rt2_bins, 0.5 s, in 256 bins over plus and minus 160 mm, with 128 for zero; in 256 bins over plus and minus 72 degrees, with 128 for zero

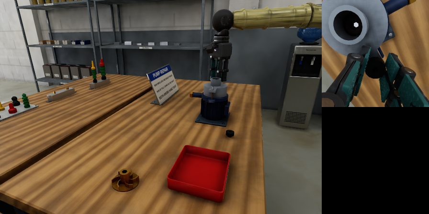R 706 -443 174, 0 -1 -100, 78 -63 1, 27. Camera 491 471 390, 46 -81 -36, -88 -48 -3

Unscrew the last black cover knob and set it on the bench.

0 128 128 128 128 128 151 220
